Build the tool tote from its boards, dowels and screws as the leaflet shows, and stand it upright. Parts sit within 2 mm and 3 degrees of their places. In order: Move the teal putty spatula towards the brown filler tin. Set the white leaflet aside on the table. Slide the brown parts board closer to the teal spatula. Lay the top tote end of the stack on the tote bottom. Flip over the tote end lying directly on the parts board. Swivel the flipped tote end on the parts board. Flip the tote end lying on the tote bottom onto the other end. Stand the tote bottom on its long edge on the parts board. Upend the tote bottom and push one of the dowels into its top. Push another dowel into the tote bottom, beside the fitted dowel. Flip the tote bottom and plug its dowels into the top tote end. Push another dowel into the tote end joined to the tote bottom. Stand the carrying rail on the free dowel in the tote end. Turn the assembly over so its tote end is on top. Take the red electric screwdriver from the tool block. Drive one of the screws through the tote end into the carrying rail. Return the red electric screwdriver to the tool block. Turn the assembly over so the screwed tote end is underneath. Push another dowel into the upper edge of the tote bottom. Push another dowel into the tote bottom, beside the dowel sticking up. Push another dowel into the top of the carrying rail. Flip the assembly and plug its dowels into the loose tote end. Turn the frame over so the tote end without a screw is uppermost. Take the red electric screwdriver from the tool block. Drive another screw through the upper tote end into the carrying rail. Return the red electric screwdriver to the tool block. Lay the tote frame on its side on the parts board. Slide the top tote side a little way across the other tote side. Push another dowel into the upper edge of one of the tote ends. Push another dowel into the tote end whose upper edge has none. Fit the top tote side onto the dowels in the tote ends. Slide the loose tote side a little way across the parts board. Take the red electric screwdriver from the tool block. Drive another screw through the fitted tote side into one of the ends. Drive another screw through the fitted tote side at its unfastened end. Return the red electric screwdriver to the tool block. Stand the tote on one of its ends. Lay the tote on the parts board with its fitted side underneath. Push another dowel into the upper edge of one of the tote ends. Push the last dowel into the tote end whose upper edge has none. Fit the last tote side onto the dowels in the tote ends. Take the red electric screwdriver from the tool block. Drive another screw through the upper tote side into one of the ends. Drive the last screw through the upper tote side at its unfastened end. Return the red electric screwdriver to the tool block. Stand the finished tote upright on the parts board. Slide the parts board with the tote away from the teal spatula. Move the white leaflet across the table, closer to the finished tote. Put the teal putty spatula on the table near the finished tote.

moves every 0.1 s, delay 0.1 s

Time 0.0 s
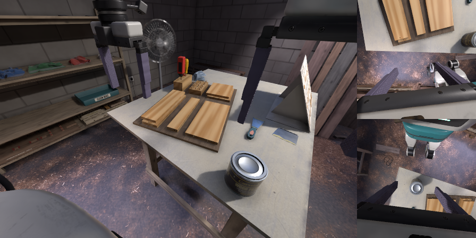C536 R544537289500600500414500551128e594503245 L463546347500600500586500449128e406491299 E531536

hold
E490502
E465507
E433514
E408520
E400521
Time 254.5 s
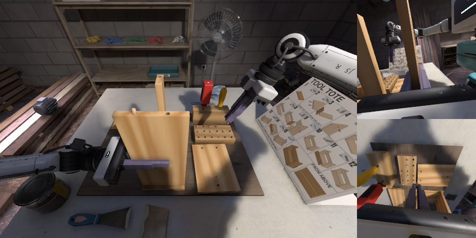C543 R545585342464593501493498400006e614537281 L494585300600499500500500400015e373549261 E500543

R464450482499487505500
R464451481499487504500
R465454478500487502500
R465457474500488501500
R464459469501488500500
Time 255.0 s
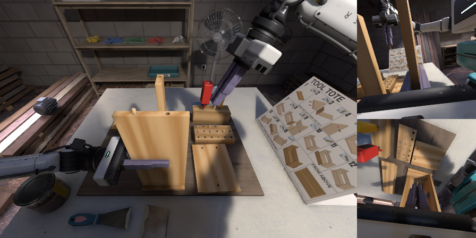C543 R525558331459591490518497402006e603527288 L494585299600499500500500400015e373549260 E500543

R464462466501488498500
R465465464502488497500
R465466463502489496500
R466468462502489496500e471464498
R468471464502489497500e472463494
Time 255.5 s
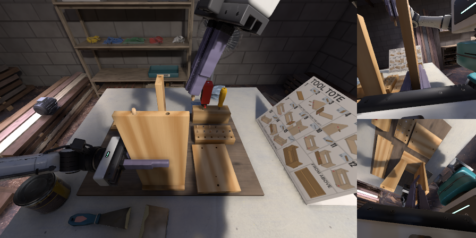C543 R506537311467593485539499408006e588513292 L494585299600499500500500400015e373549260 E500543

R474481471502491497500
R481492479501494498500
R489504488500497500500
R495513495500498500500
R499513499
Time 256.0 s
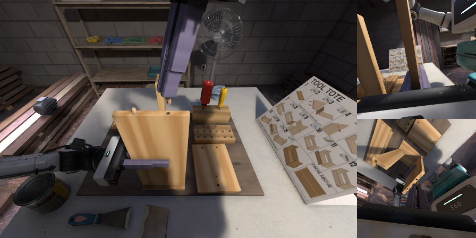C543 R495532298473595484550500414006e577502291 L494584300600499500500500400015e373549261 E500543

R499509501
R500505501
hold
hold
hold
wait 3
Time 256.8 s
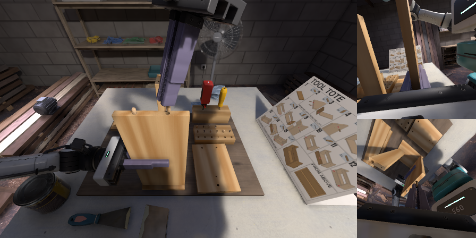C543 R495535298473595484551500414006e578504292 L494584299600499500500500400015e373549260 E500543

hold
R499502500
R499504500
R498505501
R499505501
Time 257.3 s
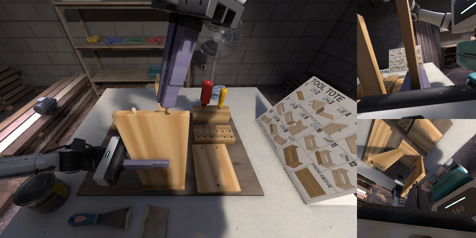C543 R494537298474595484551500414006e578504292 L494584299600499500500500400015e373549260 E500543

R500506500
R500506500
R501505500
R501504500
hold
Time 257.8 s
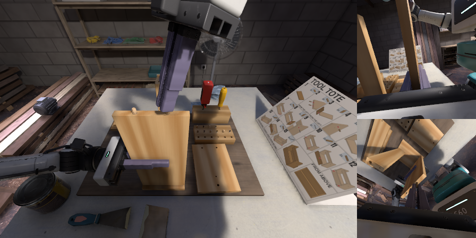C543 R494539299473595484551500414006e579505292 L494584300600499500500500400015e373549261 E500543

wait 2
R501501501500500500516
R501499501
hold
R501499500500500499500
R501499500501496498500
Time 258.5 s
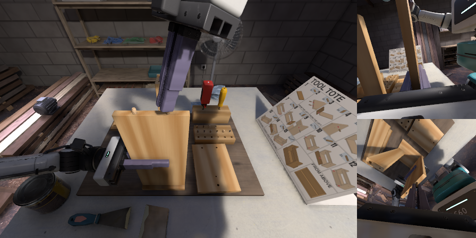C543 R494539299473595484551500414013e579505292 L494584300600499500500500400015e373549260 E500543

R500499500502490496500
R500498499502482493500e479489499
R500497499503476491500e474478493
R500496499504474490500e473472488
R501495499504473490500e472471484
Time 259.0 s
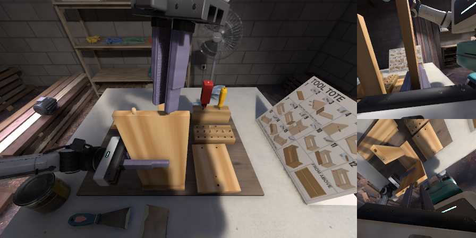C543 R494538298490598482574496433022e570500291 L494584299600499500500500400015e373549260 E500543

R501495500504473490500e472472482
R500496501504473490500e472474480
R498497502505473490500e471477479
R496498502505473490500e471480478
R493502502503476491500e472484479
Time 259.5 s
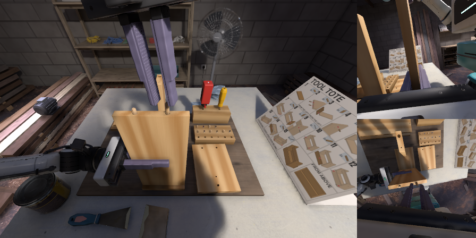C543 R494535298516598492596482478022e554485281 L494585300600499500500500400015e373549260 E500543

R492505502503481493500e476489483
R494507502502489496500e488496491
R498508501e498499498
R500509501
R500511501
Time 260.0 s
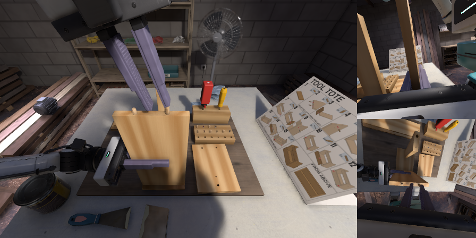C543 R491538299526597500597474500022e544481274 L494585300600499500500500400015e373549261 E500543

R500513501
R500515501
R501515501
R501515501
R501515501
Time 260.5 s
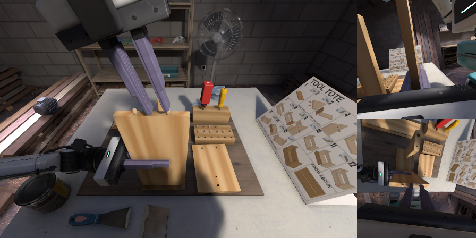C543 R491540299526596501596474500022e544481275 L494585300600499500500500400015e374549261 E500543

R502516501
R502516501
R502516502
R502517502
R502518502
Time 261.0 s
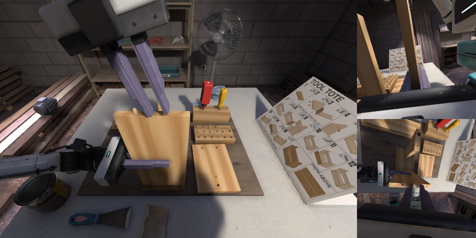C543 R491541299527596501596473500022e544482275 L494585300600499500500500400015e374549261 E500543

R502519502
R502520502
R503519502
R503516502
R503511502
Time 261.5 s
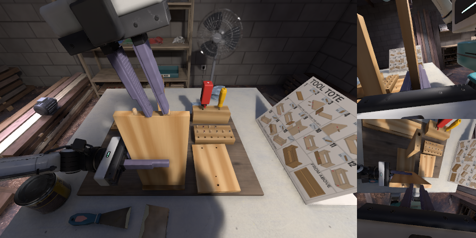C542 R491541299525597501597475499021e545481276 L494585300600499501501500400015e374549261 E500543

R503505502
R503504502
hold
hold
hold
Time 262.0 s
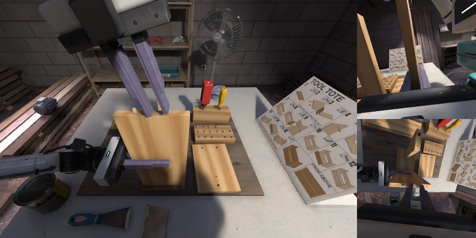C543 R491541299526597500597474500022e545482275 L494585300600499501501500400015e373549261 E500543

hold
hold
hold
R501503500
R502500500
R502495501
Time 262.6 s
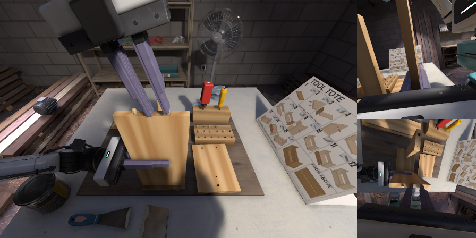C543 R491541299526597500597474500022e545481275 L494585299600499500500500400015e373549260 E500543

R501489501
R501484502500502501500
R504485506500504502500
R510492516500508504500
R516500527500513506496
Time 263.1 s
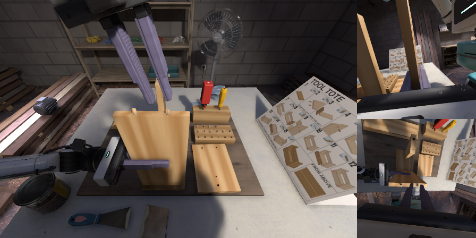C543 R493534301524597499597476496022e545481274 L494585300600499500500500400015e373549261 E500543

R523509537499518507500
R527516544500521509500
R529519547500523510500
R530519548500524510500
R528521547500524510500
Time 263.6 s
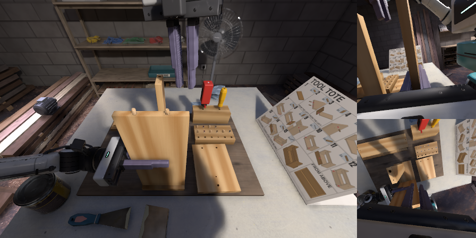C543 R507541324506600492591492459018e559486282 L494585299600499500500500400015e373549260 E500543

R526524544500524509500
R522530539500525508500e520516509
R518536533500526507500
R513542526500527506500
R509549520499527506500
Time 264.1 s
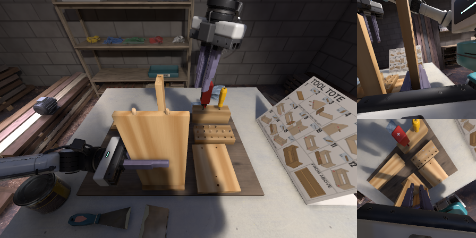C543 R519558345486599493561503421018e572496289 L494585299600499500500500400015e373549260 E500543

R505555515499528505500
R503559511498528505500
R502560509498528505500
R502560509498529505500
R502558509498528504500
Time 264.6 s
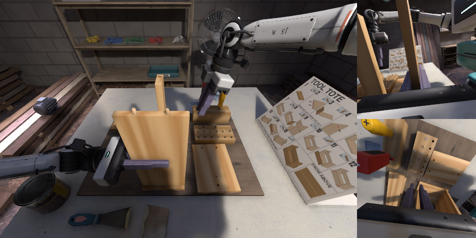C543 R521589352474597500511503401018e582508293 L494585299600499500500500400015e373549260 E500543

R502553508498526504500e508525506
R502539506499519503500
R501524504500512502500
R500511502500506501500
R500504501
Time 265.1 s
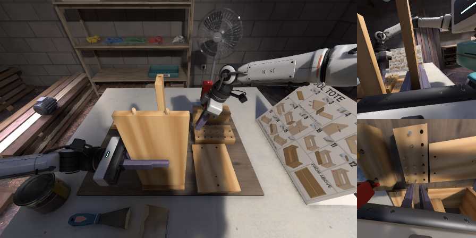C543 R522611356470595508475500403018e585518295 L494585300600499500500500400015e373549260 E500543

hold
hold
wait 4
R500503500
R500507500
R500512501
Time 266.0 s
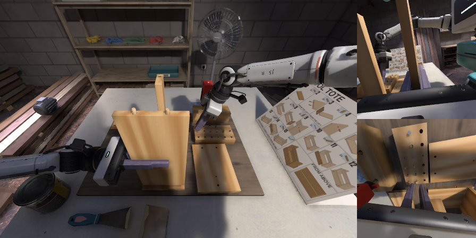C543 R522612356470595508474500403018e585519296 L494585300600499500500500400015e373549260 E500543

R500514501
R500513500
R500509500
R500505500
hold
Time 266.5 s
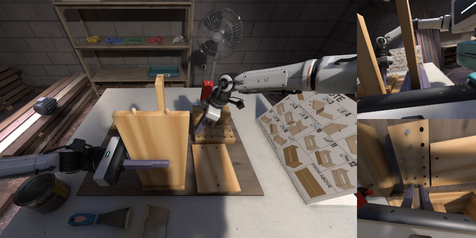C543 R522618356470595508474500403018e584522297 L494585300600499500500500400015e373549260 E500543

hold
R500500500500500500482
hold
hold
hold
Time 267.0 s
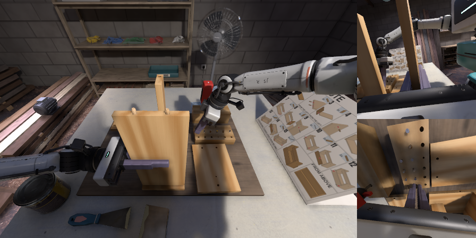C543 R522619356470595508474500403007e584523297 L494585300600499500500500400015e373549260 E500543

R500499500
R500496500
R500493500
R500490500
R500488500
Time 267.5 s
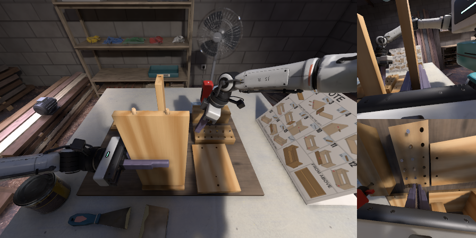C543 R522616356470595508474500403006e584522296 L494585300600499500500500400015e373549260 E500543

R500492500
R500497500
hold
hold
R500497500
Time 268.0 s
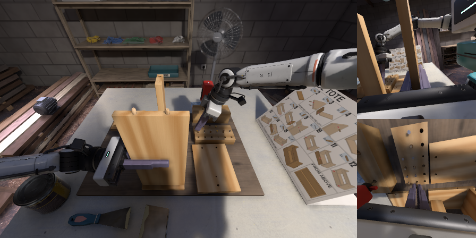C543 R522613356470595508474500403006e584520296 L494585299600499500500500400015e373549260 E500543

R500492500
R501484499
R501476498500499500500
R502465497500498500500
R503457494500497500500
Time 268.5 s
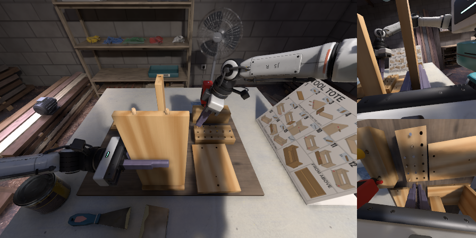C543 R522605355470595508475500403006e586516294 L494585299600499500500500400015e373549260 E500543

R505448492499496500500
R505442490499495500500
R503440490499495500500
R502441489500495500500
R495444489500495500500
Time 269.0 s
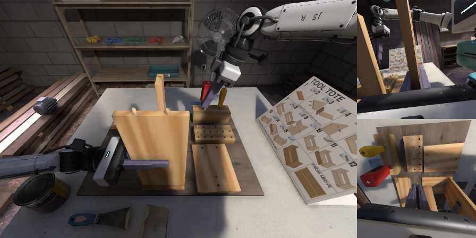C543 R525574351469595506483500401006e590504288 L494585300600499500500500400015e373549260 E500543

R486447490499495500500
R476452490499495500500
R468456490500496500500
R460459490500496500500
R454462490500495500500
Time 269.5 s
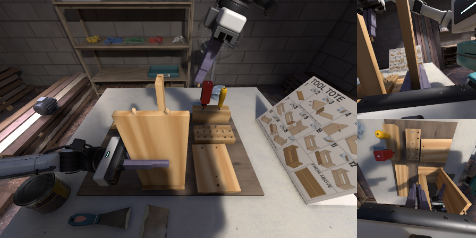C543 R513546345469595503492500400006e582494284 L494585300600499500500500400015e373549260 E500543

R452466490500495500500
R454469491500496500500
R462479492500497500500
R472491494500497501500
R485503498
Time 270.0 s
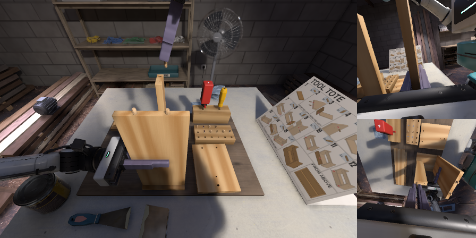C543 R489531339470595500500500400006e558490285 L494585300600499500500500400015e374549260 E500543

R494512500
R498513500e505498499
R500509500e504498498
Re502500500
hold
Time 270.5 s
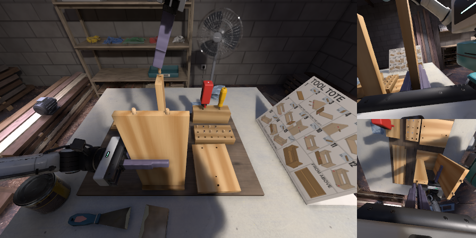C543 R487535339469595499501500400006e556490285 L494585300600499500500500400015e373549260 E500543

hold
R500501500
hold
hold
hold
hold
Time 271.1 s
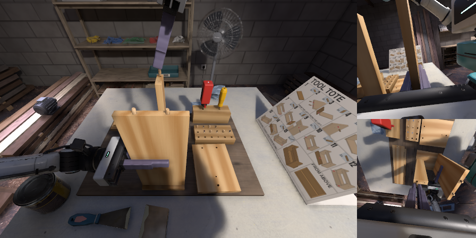C543 R487535339469595499501500400006e557490285 L494585299600499500500500400015e373549260 E500543

R500501501
R500503501
R500505500
R500506500
R501507500
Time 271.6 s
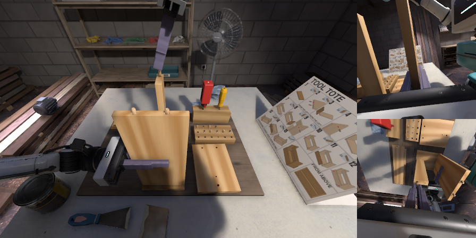C543 R486537339469595500501500400006e557490285 L494585299600499500500500400015e373549260 E500543

R501506500
R501505500
R501505500500500499500
hold
hold
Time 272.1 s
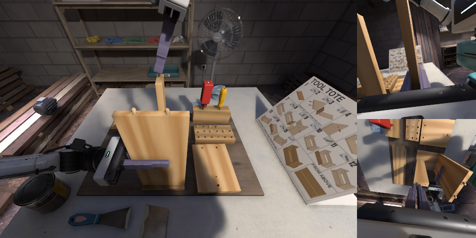C543 R486539339468595500500500400006e558491286 L494585300600499500500500400015e373549261 E500543

R501502500500500499516
R500500500
hold
hold
R502497500503500496500
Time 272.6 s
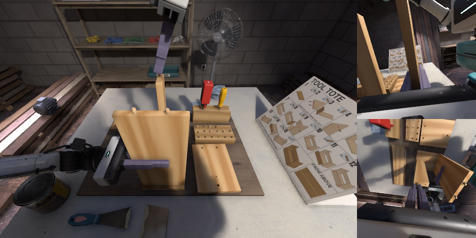C543 R486539339469595500500500400006e558491286 L494585299600499500500500400015e374549261 E500543

R501495499507501491500
R500492497512502486500
R501491496515502482500
R502495493513502483500
R502502490509502488500
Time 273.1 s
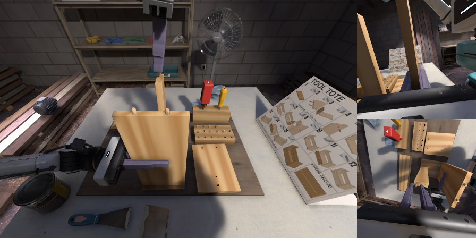C543 R487536338488598517500517401022e551484279 L494585300600499500500500400015e373549261 E500543

R502506492505501494500
R501508496
R501509500
R500511500
R500513500
